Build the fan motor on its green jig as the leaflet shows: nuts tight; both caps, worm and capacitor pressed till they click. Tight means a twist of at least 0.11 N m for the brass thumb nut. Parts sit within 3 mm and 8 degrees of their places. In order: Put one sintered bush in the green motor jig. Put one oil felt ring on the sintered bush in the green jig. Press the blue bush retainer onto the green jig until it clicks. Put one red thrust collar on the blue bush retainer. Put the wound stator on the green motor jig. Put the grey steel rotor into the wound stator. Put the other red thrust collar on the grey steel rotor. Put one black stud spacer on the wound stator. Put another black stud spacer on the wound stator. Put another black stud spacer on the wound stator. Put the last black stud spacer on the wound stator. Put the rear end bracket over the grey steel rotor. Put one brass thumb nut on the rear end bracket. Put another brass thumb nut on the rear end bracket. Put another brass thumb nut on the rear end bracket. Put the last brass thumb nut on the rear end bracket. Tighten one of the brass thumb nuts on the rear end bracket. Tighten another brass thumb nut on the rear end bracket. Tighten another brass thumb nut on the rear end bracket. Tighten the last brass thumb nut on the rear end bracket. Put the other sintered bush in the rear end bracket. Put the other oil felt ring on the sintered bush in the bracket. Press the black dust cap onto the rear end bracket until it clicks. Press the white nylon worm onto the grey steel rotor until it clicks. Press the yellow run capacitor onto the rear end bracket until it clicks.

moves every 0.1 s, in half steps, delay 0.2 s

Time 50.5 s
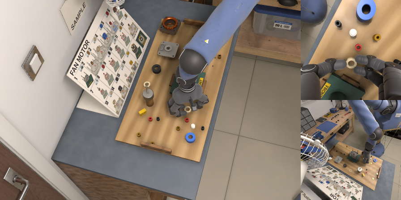C560 R507826418500600500402500479018t500478658i515519660m485518660e586691479

R504400548500524500500
R503398554502526500500e549466512
R501404555502526500500e544434486
R501414555502526498500e542436483
R502434559502528498500t500502500e534466498
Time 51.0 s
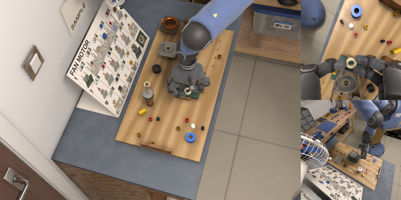C560 R508802429499600499400499496017t500478658i515519660m485517660e601682482

R503464566502530500500e528492509
R503488564502530500500e520484501
R503502554502526500500e513484496
R504506538502518500500e504498501
R504512522500512500500t500502499m500498499e500514510
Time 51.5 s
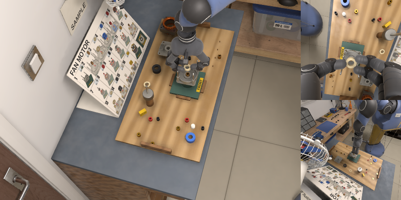C560 R508791446500600499403500524018t500478659i515519660m485517660e609675482

R504512511
R503506504
hold
hold
hold
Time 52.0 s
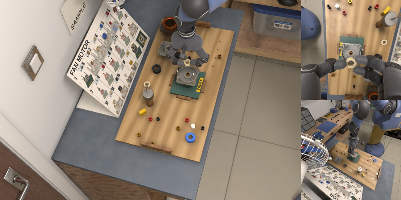C560 R508794450500600499404500529018t500478659i515519660m485517660e610676484

R504504499
R504516497
R504530497
R504538499
R504542499
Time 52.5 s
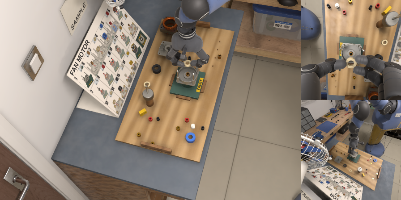C560 R509796449500600499404500529018t500478659i515519660m485517660e609678485

R502540500
R502532498
R502526498
R502518500
R504514499
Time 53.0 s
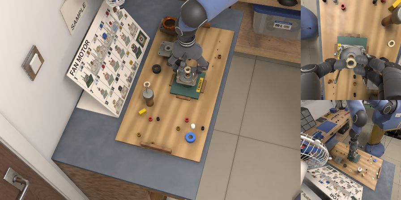C560 R509807449500600499404500529018t500478659i515519660m485517660e606684487

R504510497
R504506497
R502502500e493502497
R502498500e495500497
hold
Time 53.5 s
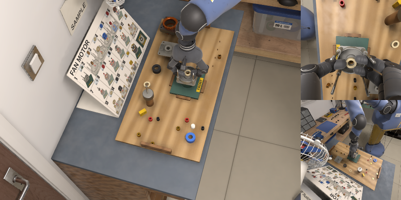C560 R509811449500600499404500529018t500478659i515519660m485517660e605686487

hold
Ri500498499
Rt500501500i500499500m500499500
Rt500499500i500501500m500501500
Rt500498500i500502500m500502500
Rt500496500i500504500m500504500
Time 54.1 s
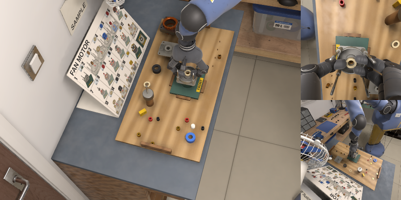C560 R509811449500600499404500529018t500477659i515519660m485517660e605685487

Rm500504500
Rt500499500
hold
hold
hold
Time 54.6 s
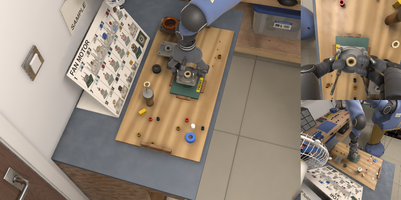C560 R509811449500600499404500529026t500474659i515523660m485522660e605685487

R502472500
R502446500
R504418497i500501500m500502500
R504408497
R502412498
R502432500e509464480
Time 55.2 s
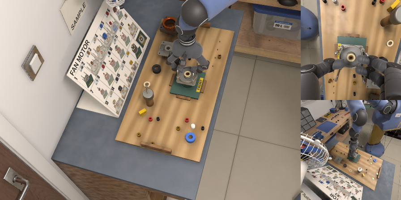C560 R509797449499600499404499529026t500474659i515523661m485523660e609678485

R502462500e502480487
R502484500
hold
hold
hold
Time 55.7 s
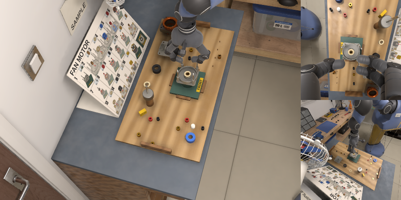C560 R509788449500600499404500529027t500474659i515524661m485524661e611673482

Rt500493507i500508507m500508507
R504496497t500475517i500528517m500528517
Rt500449519i500551518m500551518
Rt500445510i500555509m500555509
hold
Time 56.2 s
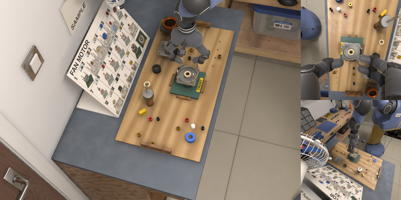C560 R509788449500600499404500529062t500458672i515542674m485542674e611673482

Rt500482496i500518497m500518497
hold
hold
R502482489t500504500i500496500m500496500
R504472477500496500500t500513500i500488500m500488500
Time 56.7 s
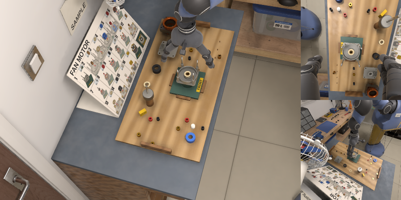C560 R509788449500600499404500529152t500409677i515590678m485590678e611673482

R504478455500492500500i500488500m500488500
R505498434500488500500t500510500i500489500m500489500
R505518420500484500500t500506500i500489500m500489500
R503530412500482500500t500506500i500489500m500489500
R503540412500484500500t500506500i500489500m500489500e454508478
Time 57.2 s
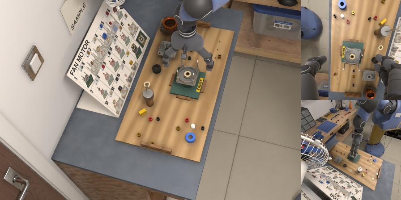C560 R509786436500600500402500521126t500424677i515573678m485573678e607671478

R503546414498484500500t500507500i500489500m500489500e451510476
R506548416498484500500t500507500i500489500m500489500
R506548416498484502500t500508500i500489500m500489500
R504548416498484502500t500508500i500489500m500489500
R504548416498484500500t500509500i500488500m500488500
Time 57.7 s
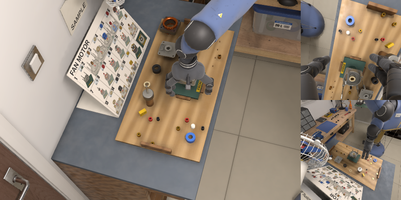C560 R509799414500600501400500506099t500435677i515556678m485556678e594671470

R504546418498484500500t500509500i500488500m500488500
R505544422498484500500t500509500i500488500m500488500
R503536435496488503500t500509500i500488500m500488500
R503530449496490503500t500511500i500494500m500495500
R504526465t500511500i500495500m500495500
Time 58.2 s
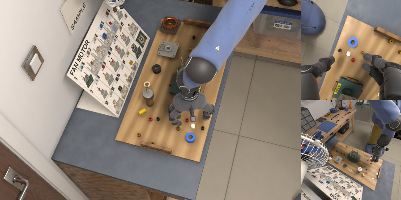C560 R509811394500600501400501493070t500447677i515540678m485540678e580673459

R504522477498496500500t500512500
R504520485t500502499i500496499m500496499
R503514491500498500500t500509498i500492498m500492498
R502508498t500503499i500499499m500499499
Rt500509498i500496499m500496499
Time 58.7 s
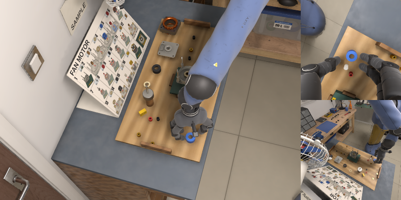C560 R509818387500600500401500489050t500460677i515532678m485533678e574675455

Rt500501501i500504501m500504501
Ri500504501
hold
hold
R502510498
